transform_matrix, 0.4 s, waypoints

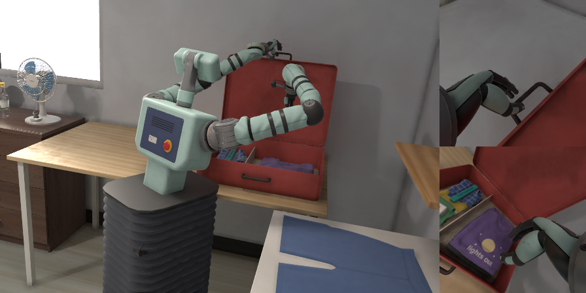R 502 -194 352, -16 -8 -98, 88 45 -18, 35, tips 13 15 104, 18 63 105, 3 63 106. L 787 107 588, 86 9 -50, -50 -5 -86, 20, tips 13 -23 104, 18 -56 105, 4 -56 105. Base. Camera -957 -1194 748, 69 66 -31, 71 -70 8
right matrix: -0.456 0.876 -0.160 0.502 0.890 0.448 -0.082 -0.194 0.000 -0.179 -0.984 0.352; gripper: 0.035; thumb: 0.013 0.015 0.104; index: 0.018 0.063 0.105; middle: 0.003 0.063 0.106
left matrix: 0.101 -0.502 0.859 0.787 -0.995 -0.051 0.088 0.107 0.000 -0.864 -0.504 0.588; gripper: 0.020; thumb: 0.013 -0.023 0.104; index: 0.018 -0.056 0.105; middle: 0.004 -0.056 0.105
base: 0.000 0.000 0.000

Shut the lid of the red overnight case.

right matrix: -0.456 0.876 -0.159 0.502 0.890 0.448 -0.083 -0.194 -0.001 -0.180 -0.984 0.352; thumb: 0.013 0.016 0.104
left matrix: 0.101 -0.501 0.860 0.797 -0.995 -0.052 0.087 0.107 0.001 -0.864 -0.504 0.584; gripper: 0.015; thumb: 0.013 -0.025 0.104; index: 0.017 -0.056 0.105; middle: 0.004 -0.056 0.106
